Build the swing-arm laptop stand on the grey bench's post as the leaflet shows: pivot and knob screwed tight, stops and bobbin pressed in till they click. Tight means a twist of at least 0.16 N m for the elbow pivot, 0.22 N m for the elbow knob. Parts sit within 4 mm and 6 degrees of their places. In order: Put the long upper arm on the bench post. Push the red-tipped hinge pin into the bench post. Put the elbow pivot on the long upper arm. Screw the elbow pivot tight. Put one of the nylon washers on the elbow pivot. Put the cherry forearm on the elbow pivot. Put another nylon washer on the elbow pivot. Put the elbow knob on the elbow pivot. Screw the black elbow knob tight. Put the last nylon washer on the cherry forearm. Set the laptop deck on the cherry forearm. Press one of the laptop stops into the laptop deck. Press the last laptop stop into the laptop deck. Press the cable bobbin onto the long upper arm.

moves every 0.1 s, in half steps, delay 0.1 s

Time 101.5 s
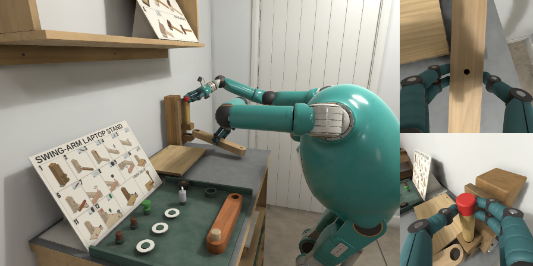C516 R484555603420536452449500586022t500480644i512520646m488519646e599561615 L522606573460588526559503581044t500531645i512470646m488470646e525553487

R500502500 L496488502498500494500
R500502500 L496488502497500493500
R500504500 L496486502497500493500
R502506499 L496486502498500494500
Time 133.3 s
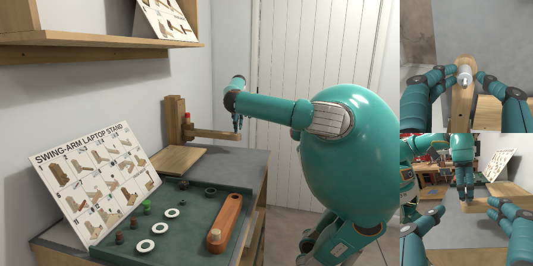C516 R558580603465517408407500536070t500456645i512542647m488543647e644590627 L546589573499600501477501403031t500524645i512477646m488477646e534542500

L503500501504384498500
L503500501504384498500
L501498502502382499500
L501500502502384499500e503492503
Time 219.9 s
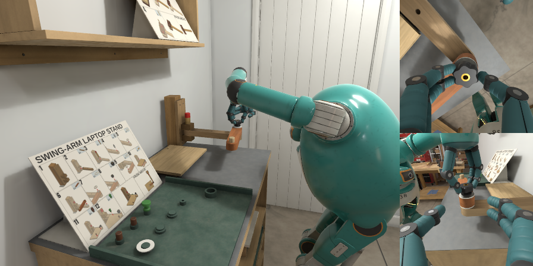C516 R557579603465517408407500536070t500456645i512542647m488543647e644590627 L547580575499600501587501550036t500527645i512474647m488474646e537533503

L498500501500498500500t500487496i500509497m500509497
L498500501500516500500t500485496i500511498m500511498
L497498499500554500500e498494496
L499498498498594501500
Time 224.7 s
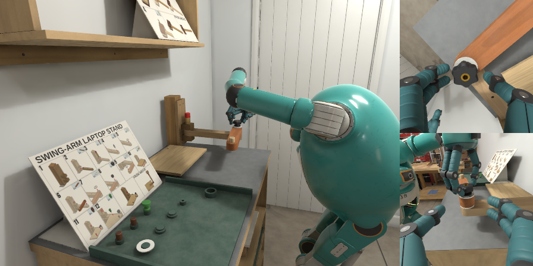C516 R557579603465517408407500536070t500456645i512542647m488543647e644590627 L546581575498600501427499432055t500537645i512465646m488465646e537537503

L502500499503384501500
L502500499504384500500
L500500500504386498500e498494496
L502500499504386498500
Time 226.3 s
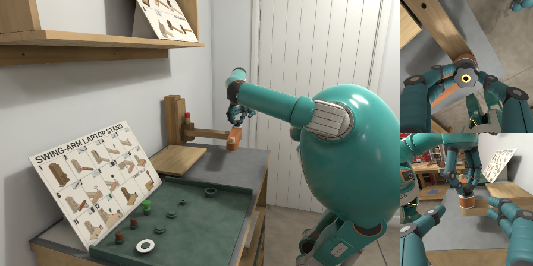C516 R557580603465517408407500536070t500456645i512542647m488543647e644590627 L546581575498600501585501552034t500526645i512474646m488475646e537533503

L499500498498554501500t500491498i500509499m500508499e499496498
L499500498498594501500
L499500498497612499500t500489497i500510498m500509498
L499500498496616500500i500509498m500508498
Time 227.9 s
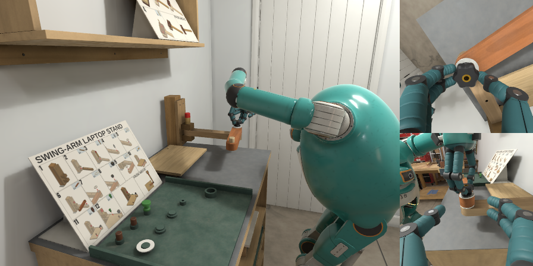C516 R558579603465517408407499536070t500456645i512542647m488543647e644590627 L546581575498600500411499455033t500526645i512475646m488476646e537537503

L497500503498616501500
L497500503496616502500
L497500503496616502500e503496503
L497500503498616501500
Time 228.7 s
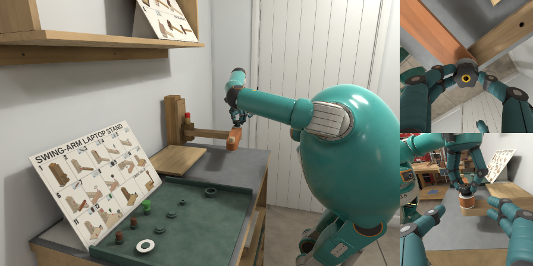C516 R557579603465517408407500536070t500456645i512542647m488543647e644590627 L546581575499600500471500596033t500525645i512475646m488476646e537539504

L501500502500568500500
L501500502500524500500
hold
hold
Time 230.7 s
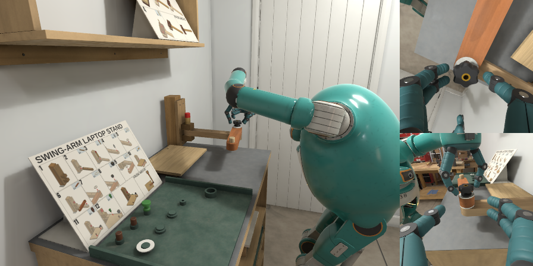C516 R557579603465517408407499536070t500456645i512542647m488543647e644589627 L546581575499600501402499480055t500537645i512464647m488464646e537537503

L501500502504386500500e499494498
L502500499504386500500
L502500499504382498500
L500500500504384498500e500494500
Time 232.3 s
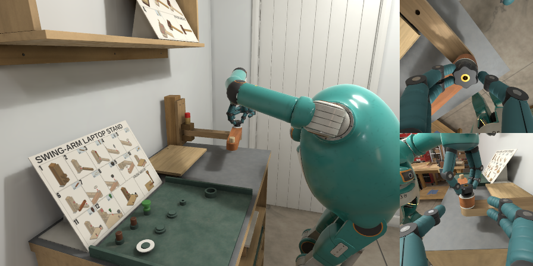C516 R558579603465517408407499536070t500456645i512542647m488543647e644589627 L547581576498600501587501550037t500528646i512474646m488473647e537533503

L498502501500498500500t500486495i500509497m500510497
L498500501500514500500t500485495i500511497m500512497
L498500501498554501500
L498500501498596501500
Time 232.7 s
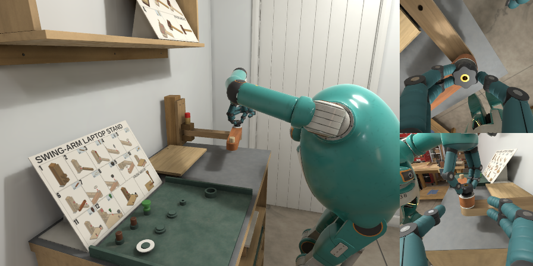C516 R558579603465517408407500536070t500456645i512542647m488543647e644590627 L547581575498600501593501536034t500526645i512476646m488475646e537534503

L498500501498614501500i500510498
L497500499496618502500e498504501
L498500501496618502500
L498500501496618502500
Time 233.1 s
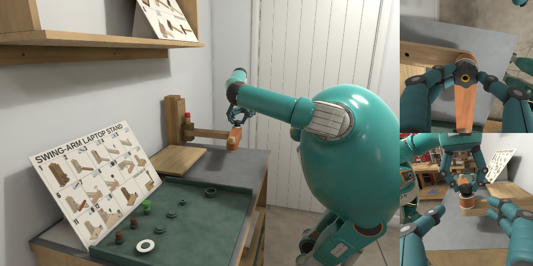C516 R558580603465517408407500536070t500456645i512542647m488543647e644590627 L547581575498600501588502453034t500526645i512476646m488475646e537535503

L498500501498618501500e500500500
L498500501496618500500
L496500502496618500500
L497500503498618501500
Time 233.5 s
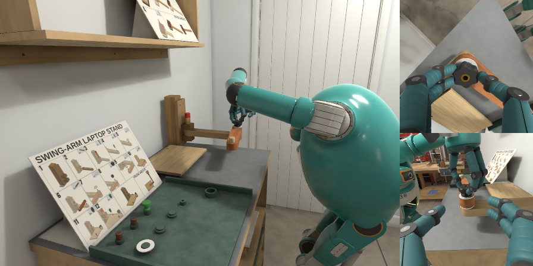C516 R558579603465517408407500536070t500456645i512542647m488543647e644589627 L546581575499600501522501402034t500526645i512476646m488476646e537536503

L499500503498618501500
L498500501496618502500e501498502
L499500503496620502500
L499500503496618502500
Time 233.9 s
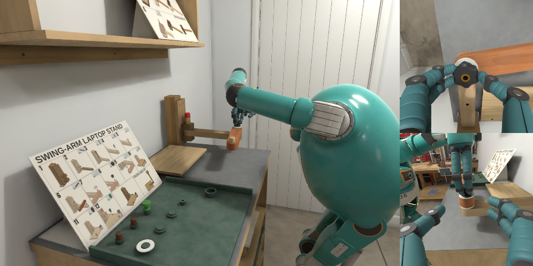C516 R557580603465517408407500536070t500456645i512542647m488543647e644590627 L546581575498600501439500421033t500526645i512476646m488476646e536537503

L499500503496618502500
L499500503496616502500
L499500503496616502500e502498499
L501500502496614502500
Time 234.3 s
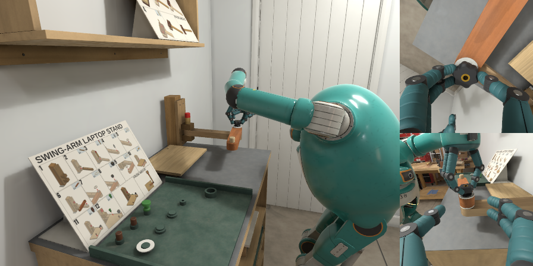C516 R557579603465517408407500536070t500456645i512542647m488543647e644590627 L546581575499600501400499497033t500526645i512476646m488476646e537538503

L501500502496614502500
L501500502498616501500
L500500500498616501500
L500500500496616502500e500496500
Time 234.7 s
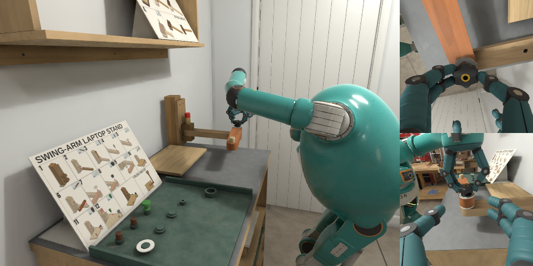C516 R557579603465517408407500536070t500456645i512542647m488543647e644590627 L546581576499600501433498574033t500526645i512476646m488476646e537539504

L501500502496616502500
L500500500498608501500
L500500500500568500500
L500500500500524500500
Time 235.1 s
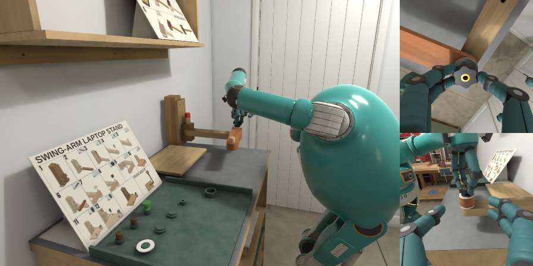C516 R557579603465517408407500536070t500456645i512542647m488543647e644590627 L546581576499600501499499600033t500526645i512476646m488476646e537539504

hold
hold
L500500500500502500500t500492498i500505499m500505499
L500500500500504500500t500501500i500501500m500501500
Lt500502500i500499500m500499500
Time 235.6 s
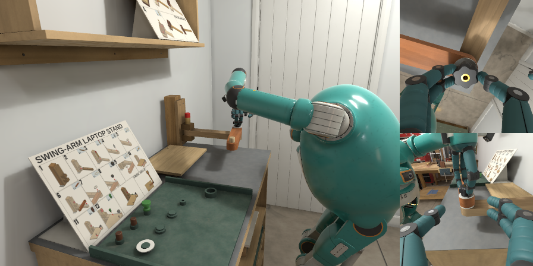C516 R557579603465517408407500536070t500456645i512542647m488543647e644590627 L546581576499600501502499600034t500527645i512476646m488475646e537539504

L498500501501498502500t500502500i500497500m500497500
L498500501501494502500t500503500i500496500m500496500
L500500500500486500500t500508500i500491500m500491500
L500500500502450499500i500491500m500491500
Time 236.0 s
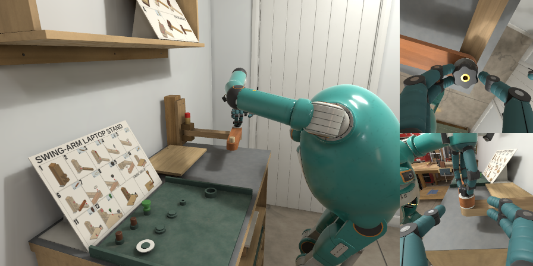C516 R557579603465517408407500536070t500456645i512542647m488543647e644590627 L546581576498600501500499600040t500529645i512473646m488472646e537539504

L498500501504412498500m500494500e499494498
L497500499504392498500
L497500499502386499500
L499502498502384499500
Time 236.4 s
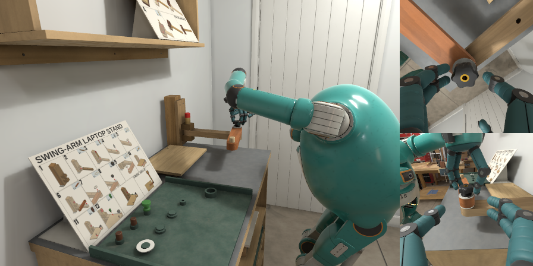C516 R557579603465517408407499536070t500456645i512542647m488543647e644590627 L546581576498600501446498584055t500536645i512465646m488465646e537538503

L499500498504384500500e499494498
L499498498504384500500
L499498498504384498500
L499504498502384499500e500498500
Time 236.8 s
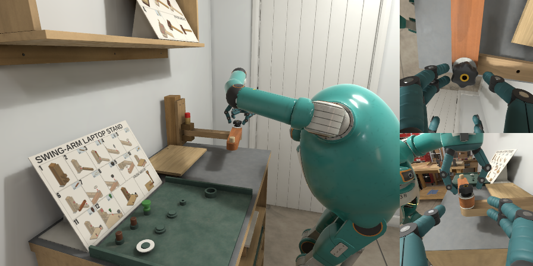C516 R557579603465517408407499536070t500456645i512542647m488543647e644589627 L546581575498600502401497513055t500536645i512464646m488465646e537537503

L500500500502384499500
L502498499504384500500
L502500499504384500500e499494498
L499500498504384498500
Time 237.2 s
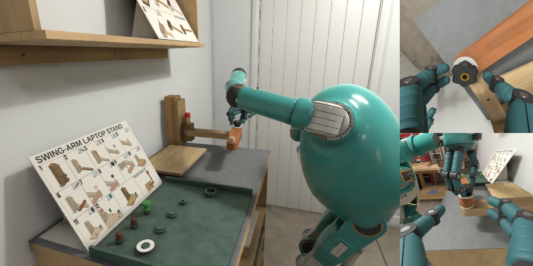C516 R557579603465517408407500536070t500456645i512542647m488543647e644590627 L546581575498600501427499432055t500537645i512464646m488465646e537537503

L502498499504384498500
L502500499504386498500
L503500501504386498500e500494500
L503500501502384499500
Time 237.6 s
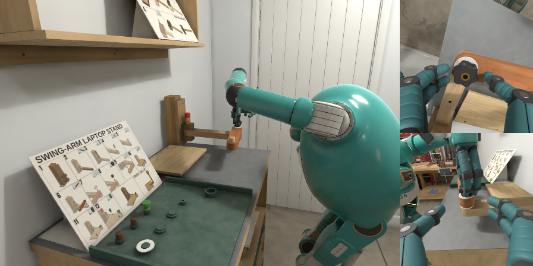C516 R557579603465517408407500536070t500456645i512542647m488543647e644590627 L546581575498600501516501401055t500537645i512464646m488465646e537536503

L500500500503384501500
L500500500504384500500e499494498
L500500500504384500500t500496500i500504500m500504500
L501500502504384498500t500488500i500512500m500512500
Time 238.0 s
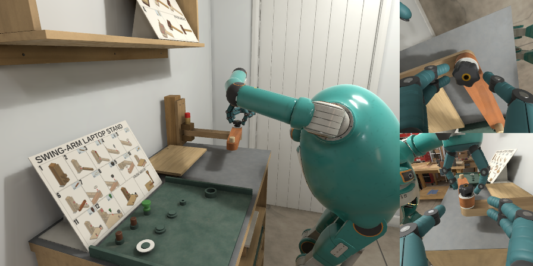C516 R557579603465517408407500536070t500456645i512542647m488543647e644590627 L546581575498600501580502440055t500537645i512464646m488465646e537535503

L501502502504386498500e502492499
L501500502504384498500t500489500i500512500m500512500
L500498500503392501500t500499500i500500499m500500499
L500500500502430499500t500492497i500505498m500505498
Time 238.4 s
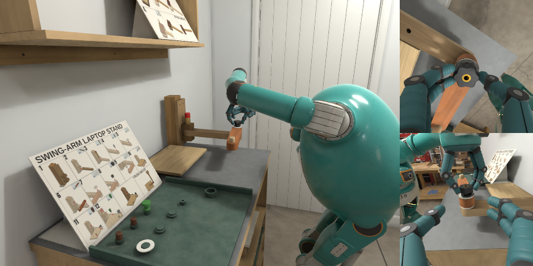C516 R557579603465517408407499536070t500456645i512542647m488543647e644590627 L546581575498600501594501533036t500527646i512474647m488475647e537534503

L500500500500472500500t500483494i500511496m500511496
L500500500500498500500t500483494i500512497m500513497
L500500500500516500500t500486495m500512497
L500500500498556501500t500486496
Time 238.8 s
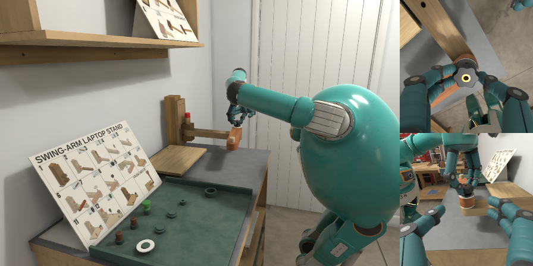C516 R557579603465517408407500536070t500456645i512542647m488543647e644590627 L546581575498600501585501552034t500525645i512474646m488475646e537534503

L499498498498594501500e498496496
L499500498498612501500
L499500498496614502500
L499500498496616500500t500484495m500512497
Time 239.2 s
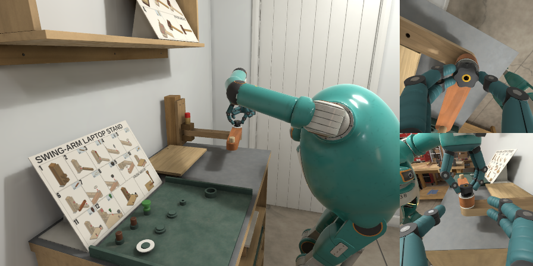C516 R557579603465517408407499536070t500456645i512542647m488543647e644589627 L546581575498600501600502494034t500526645i512475646m488475646e537534502

L499500498496616500500
L499500498496616502500
L499500498496616502500e500500500
L497500499496616500500
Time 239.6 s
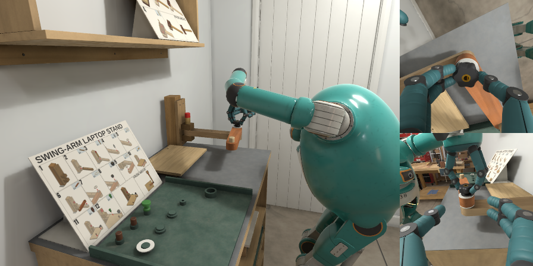C516 R557579603465517408407500536070t500456645i512542647m488543647e644590627 L546581575498600501560502420034t500526645i512475646m488475646e537536503

L497500499496614500500t500483494i500513497m500514496
L497500499496616500500t500480493i500515496m500515496
L498500501496616502500t500479492m500516495e500500500
L498500501496614502500
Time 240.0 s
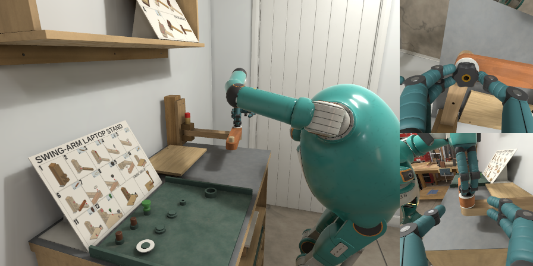C516 R558579603465517408407500536070t500456645i512542647m488543647e644590627 L546581575498600501466500406033t500525645i512475646m488475646e537537503

L498498501496616502500
L496500502496616500500
L496500502496616502500e501498502
L498498501496616502500
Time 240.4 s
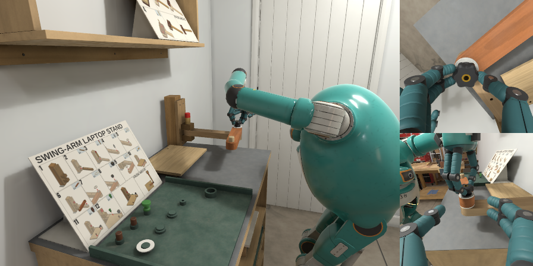C516 R557579603465517408407500536070t500456645i512542647m488543647e644590627 L546581575499600501411499455033t500525645i512475646m488475646e537538503

L496498502496616502500
L497500503496616502500
L499500503498614501500e503498501
L499498503498616501500
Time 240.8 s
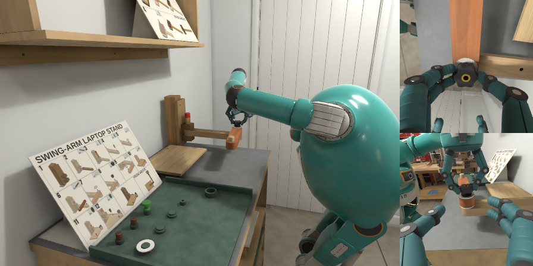C516 R558579603465517408407499536070t500456645i512542647m488543647e644590627 L546581575499600500413499550033t500525645i512474646m488475646e537538503

L499498503498616501500
L499500503496616502500
L500500500499608503500
L500498500501568502500
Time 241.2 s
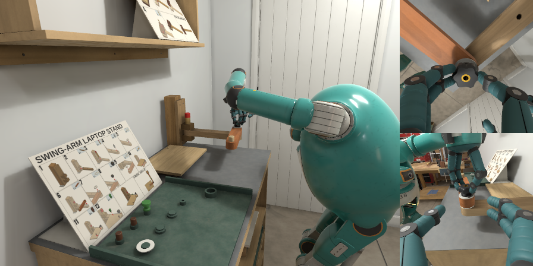C516 R558579603465517408407500536070t500456645i512542647m488543647e644590627 L546581575499600500471500596033t500525645i512474646m488475646e537539504

L498498501500524500500
L499498503500504500500
hold
Lt500485495i500513497m500513497
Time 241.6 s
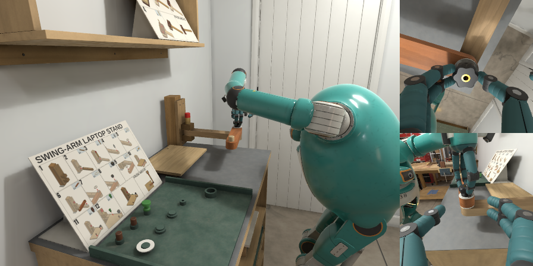C516 R558579603465517408407500536070t500456645i512542647m488543647e644590627 L546581575498600501501499600033t500525645i512474646m488475646e537539504

L500498500500502500500t500495499i500504499m500504499
Lt500501500i500499500m500499500
Lt500502500i500498500m500498500
L498500501500498500500t500503500i500497500m500497500
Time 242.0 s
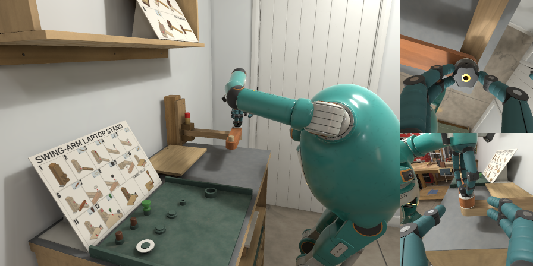C516 R557579603465517408407500536070t500456645i512542647m488543647e644589627 L546581575498600500502500600037t500527645i512473646m488473646e537539504

L498500501500494500500t500504500i500496500m500496500
L500500500500486500500t500509500i500492500m500492500e499492498
L502500499503450501500i500494500
L500500500504412500500
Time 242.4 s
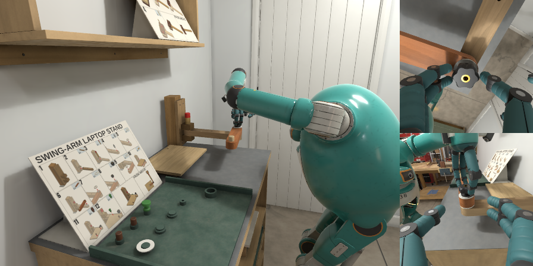C516 R557580603465517408407500536070t500456645i512542647m488543647e644590627 L546581576498600500492499600049t500533645i512467646m488467646e537538504

L500500500504392498500i500498500
L500500500502386499500e502496499
L500500500502384499500t500501500
L500500500504384498500
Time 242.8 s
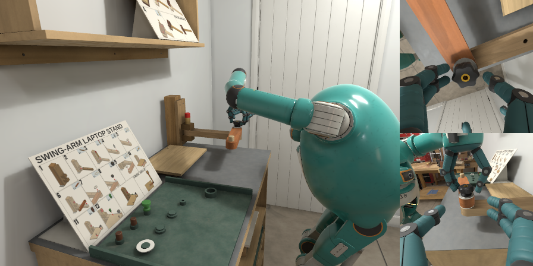C516 R557579603465517408407499536070t500456645i512542647m488543647e644590627 L546581576498600501416498554055t500537645i512464646m488464646e537538504

L499502498504384498500e498496501
L499500498503384501500
L500498500503384501500
L500500500504384498500
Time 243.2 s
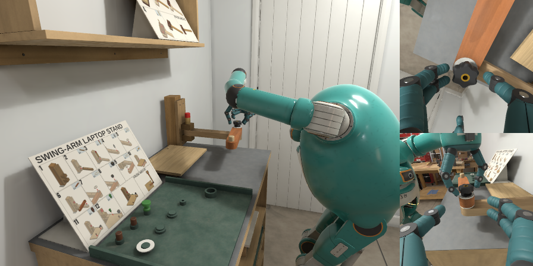C516 R557580603465517408407500536070t500456645i512542647m488543647e644590627 L546581575498600501402498480056t500537645i512464646m488464646e537538503

L500500500504384498500e499494498
L500500500504384498500
L502500499503384501500
L502500499502384499500
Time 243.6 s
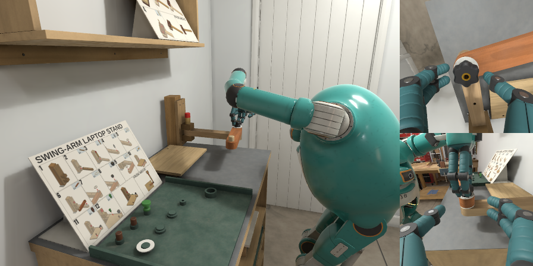C516 R557579603465517408407500536070t500456645i512542647m488543647e644590627 L546581575498600501453500412056t500537645i512464646m488464646e537537503

L500500500504386498500e499492498
L500500500504384500500
L502500499503384501500
L502500499504384498500
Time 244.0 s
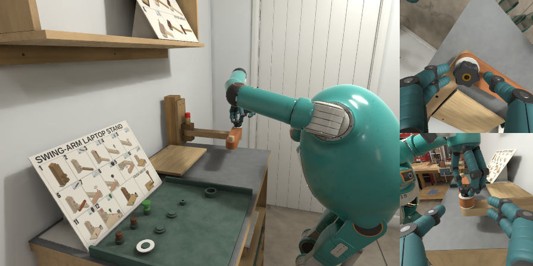C516 R557579603465517408407500536070t500456645i512542647m488543647e644590627 L546581575498600501537502407056t500537645i512464646m488464646e537536503

L500500500504384498500e499496498
L498500501504384498500t500496500i500504500m500504500
L501500502503384501500t500488500i500512500m500512500e503490497
L501500502503384501500t500488500
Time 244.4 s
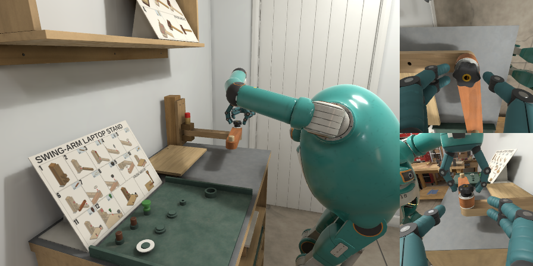C516 R557579603465517408407500536070t500456645i512542647m488543647e644590627 L546581575498600501598502480047t500533645i512468647m488468647e537535503

L501500502504386498500t500488500i500512500m500512500
L498502501504392498500t500498499i500499500m500499500
L498500501502430499500t500494497i500503498m500504498
L500500500500472500500t500485494i500509496m500510496e502492499
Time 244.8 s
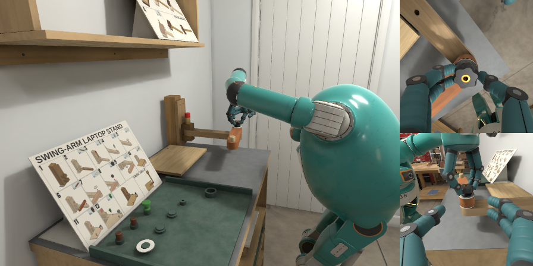C516 R557580603465517408407500536070t500456645i512542647m488543647e644590627 L546581576499600501587501550035t500527645i512475646m488474646e537535503

L502500499500498500500t500482493i500513496m500514495
L501498497500514500500t500483494
L501498497498548501500t500481494i500515496m500517495
L501498497498584501500
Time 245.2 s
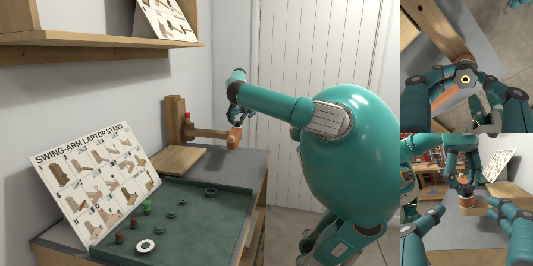C516 R557579603465517408407500536070t500456645i512542647m488543647e644590627 L546581576498600501593501538032t500525644i512477645m488475646e537534503

L502498499498600501500
L499498498498600501500
L499500498496602502500e500500500
L499500498496602502500
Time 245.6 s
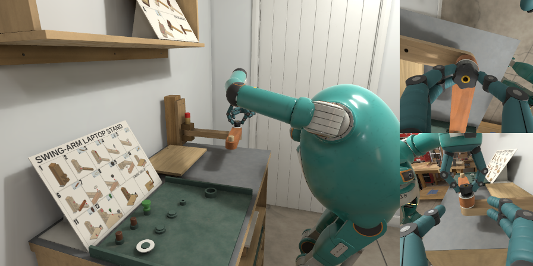C516 R557579603465517408407500536070t500456645i512542647m488543647e644590627 L547581575498600501593502463031t500525645i512477646m488476646e537535503

L497500499496600500500
L497500499497594499500
L498500501500560500500
hold
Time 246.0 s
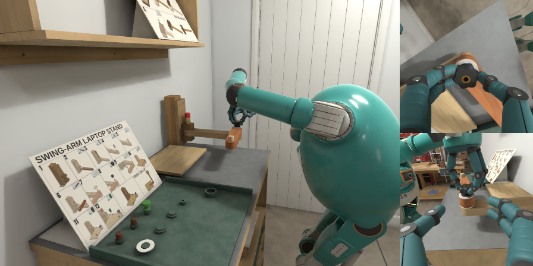C516 R558579603465517408407500536070t500456645i512542647m488543647e644590627 L547582575499600501553502415031t500525645i512478646m488476646e537537503

hold
hold
L496498500498540501500
L496498500496582502500e502494499
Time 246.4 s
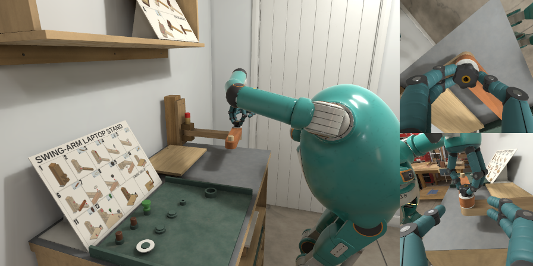C516 R558579603465517408407500536070t500456645i512542647m488543647e644590627 L547582575499600501549502413031t500525645i512478646m488476646e537537503

L496500500498596501500
L496498500498596501500
L494498500498598501500
L494500500497598499500
